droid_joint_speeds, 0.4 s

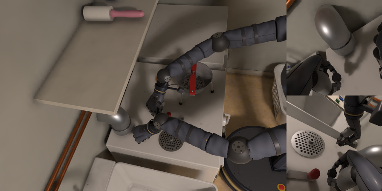R joints 73 8 -82 43 94 -48 -34, 688 4 894, 0 0 -100, 50 87 0, 12, tips 15 27 124, 15 64 126, 6 44 67, -10 40 59, -21 40 54. L joints 72 15 -80 45 51 -50 40, 759 137 893, 1 0 -100, -100 0 -1, 12, tips 15 -27 124, 16 -64 126, 6 -44 67, -9 -40 60, -21 -40 54. Torso joints 737. Base. Camera 591 599 1915, 15 -57 -81, -99 -7 -13

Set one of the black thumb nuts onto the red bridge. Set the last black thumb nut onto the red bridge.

[0.13, 0.06, -0.06, 0.13, 0.04, -0.07, 0.13, 1.00, 0.000, 0.000, 0.000, 0.000, 0.000, 0.000, 0.000, 0.000, -0.007, -0.001, 0.002, -0.004, -0.001, 0.003, -0.007, 0.11, 0.05, 0.01, 0.12, 0.05, -0.14, 0.00, 1.00, -0.002, 0.013, 0.004, -0.003, -0.012, 0.003, 0.000, 0.000, -0.002, -0.001, -0.004, 0.000, -0.001, -0.002, -0.001, 0.000, 0.000, 0.000, 0.000]
